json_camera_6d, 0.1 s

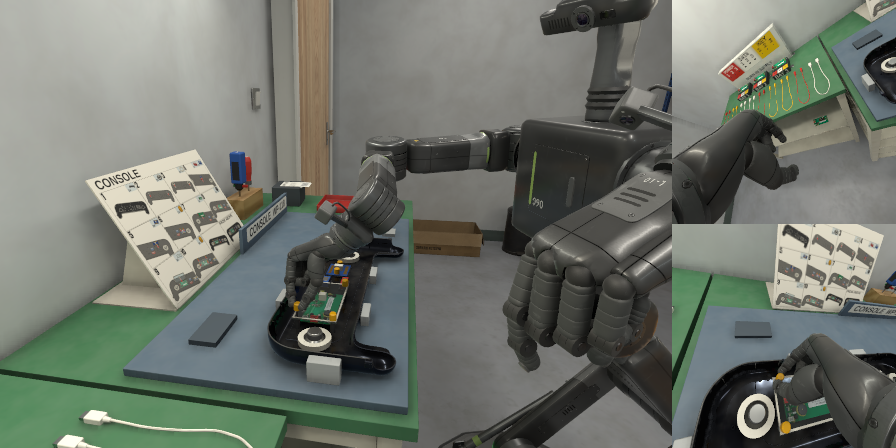R -68 138 703, -23 97 4, -76 -21 61, 2, tips 15 34 124, 16 58 126, 7 44 66, -10 42 59, -21 40 54. L 169 94 291, -1 95 32, 99 -3 11, 24, tips 15 -19 124, 15 -74 125, 6 -43 74, -10 -40 66, -21 -39 59. Base. Camera 428, 1 -95 -32
{"right": {"position": [-0.068, 0.138, 0.703], "rotation": [-0.601, -0.109, -0.792, -0.765, -0.210, 0.609], "gripper": 0.002, "thumb": [0.015, 0.034, 0.124], "index": [0.016, 0.058, 0.126], "middle": [0.007, 0.044, 0.066], "ring": [-0.010, 0.042, 0.059], "little": [-0.021, 0.040, 0.054]}, "left": {"position": [0.169, 0.094, 0.291], "rotation": [-0.116, -0.316, 0.942, 0.993, -0.030, 0.112], "gripper": 0.024, "thumb": [0.015, -0.019, 0.124], "index": [0.015, -0.074, 0.125], "middle": [0.006, -0.043, 0.074], "ring": [-0.010, -0.040, 0.066], "little": [-0.021, -0.039, 0.059]}, "base": [0.000, 0.000, 0.000]}

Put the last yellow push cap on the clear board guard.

{"right": {"position": [-0.069, 0.142, 0.705], "rotation": [-0.601, -0.112, -0.791, -0.765, -0.208, 0.610], "gripper": 0.000, "thumb": [0.015, 0.038, 0.123], "index": [0.016, 0.053, 0.124], "middle": [0.007, 0.044, 0.066], "ring": [-0.010, 0.042, 0.058], "little": [-0.021, 0.040, 0.054]}, "left": {"position": [0.169, 0.094, 0.291], "rotation": [-0.116, -0.315, 0.942, 0.993, -0.030, 0.112], "gripper": 0.025, "thumb": [0.015, -0.019, 0.124], "index": [0.015, -0.074, 0.125], "middle": [0.006, -0.043, 0.074], "ring": [-0.010, -0.040, 0.066], "little": [-0.021, -0.040, 0.059]}, "base": [0.000, 0.000, 0.000]}
